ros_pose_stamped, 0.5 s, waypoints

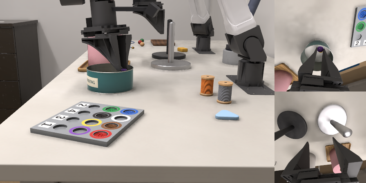R 271 16 114, -2 1 -100, -2 100 2, 75. L 382 375 62, -8 7 -99, 65 76 0, 19. Camera 341 1063 193, 1 -96 -27, -100 -1 1
right_pose: {position: {x: 0.2708, y: 0.0157, z: 0.1145}, orientation: {x: 0.011, y: -1.000, z: -0.007, w: 0.010}}
right_gripper: {position: 0.0750}
left_pose: {position: {x: 0.3822, y: 0.3755, z: 0.0617}, orientation: {x: -0.345, y: -0.937, z: -0.020, w: 0.051}}
left_gripper: {position: 0.0189}

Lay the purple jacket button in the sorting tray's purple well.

right_pose: {position: {x: 0.2706, y: 0.0156, z: 0.1144}, orientation: {x: 0.011, y: -1.000, z: -0.007, w: 0.010}}
left_pose: {position: {x: 0.4132, y: 0.5320, z: 0.0705}, orientation: {x: -0.371, y: -0.928, z: -0.002, w: 0.003}}
left_gripper: {position: 0.0181}
